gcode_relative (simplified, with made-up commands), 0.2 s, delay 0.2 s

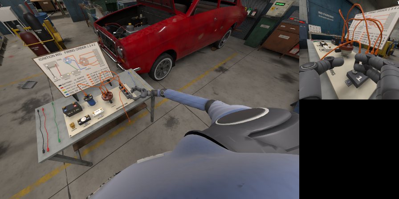R 828 -155 943, 47 88 -6, 88 -46 11, 26, tips 0 -25 159, 15 23 160, -15 23 160. Base. Camera 124 -42 1722, 56 -26 -79, -43 -90 0

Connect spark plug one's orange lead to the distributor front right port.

G91 G1 X-32.5 Y11.0 Z-22.6 A-4.5 B3.8 C-8.0 S25.9
